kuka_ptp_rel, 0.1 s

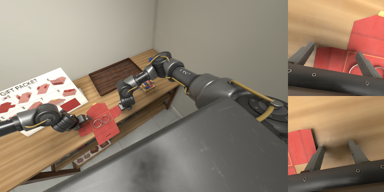R joints 74 10 -110 98 -66 -39 -13, 488 -65 22, 34 4 -94, 14 -99 1, 60. L joints 76 38 -111 108 -57 -39 -17, 497 258 34, 34 3 -94, 15 -99 2, 102. Torso joints 811. Base. Camera 115 -34 694, 50 -24 -83, -44 -90 0

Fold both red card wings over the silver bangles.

R: PTP_REL {A1 -0.01, A2 0.21, A3 0.00, A4 0.00, A5 0.25, A6 0.05, A7 -0.30}
L: PTP_REL {A1 -0.01, A2 -0.36, A3 0.02, A4 -0.30, A5 -0.15, A6 0.10, A7 0.15}
L: GRIP(106.5)
